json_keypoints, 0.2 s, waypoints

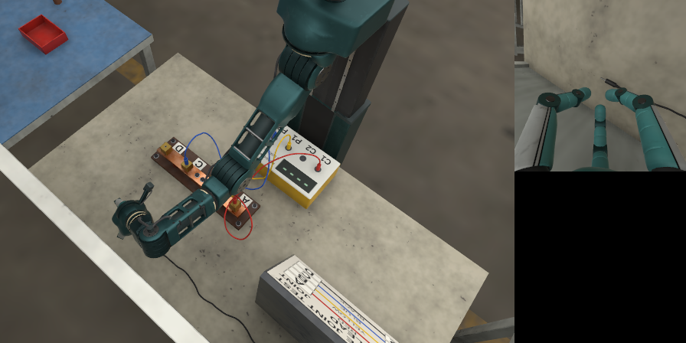R 595 -169 115, 2 -46 -89, 14 88 -45, 24, tips 0 -25 152, 16 9 152, -15 9 152. Base. Camera 678 353 1228, -36 -29 -89, -68 74 4
{"arm": {"points": [592.3, -114.2, 221.7, 592.1, -188.4, 124.9, 598.3, -149.4, 105.1], "thumb": [0.0, -25.3, 152.3], "index": [15.7, 9.1, 152.4], "middle": [-15.4, 8.9, 152.4]}, "base": [0.0, 0.0, 0.000]}

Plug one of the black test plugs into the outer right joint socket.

{"arm": {"points": [592.2, -87.4, 191.9, 595.6, -170.1, 102.2, 596.8, -132.8, 78.7], "thumb": [0.0, -25.1, 152.6], "index": [15.6, 9.1, 152.5], "middle": [-15.8, 8.8, 151.8]}}
